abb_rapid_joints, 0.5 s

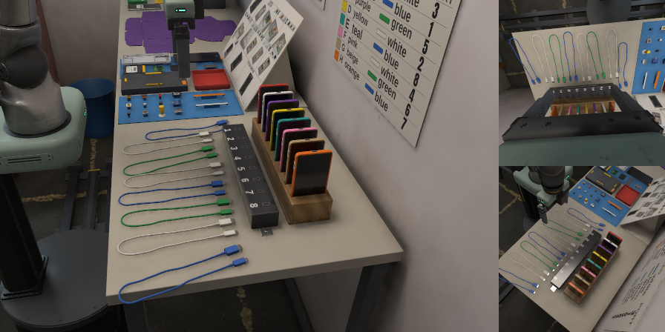R joints 43 9 5 92 -1 78 -38, 399 -285 291, 0 0 -100, 0 100 0, 110. Torso joints 430. Base. Camera 338 -1092 621, 20 79 -59, 97 -22 4
MoveAbsJ [43.2,9.4,5.3,92.2,-0.9,78.4,-37.9], vmax, fine, tool0;
g_MoveTo 110.0;
Set_torso [430.0];
Set_base [0.0,0.0,0.0];

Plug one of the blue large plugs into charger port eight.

MoveAbsJ [43.1,9.2,5.3,92.4,-1.0,78.3,-37.7], vmax, fine, tool0;
Set_base [0.0,-88.3,0.0];
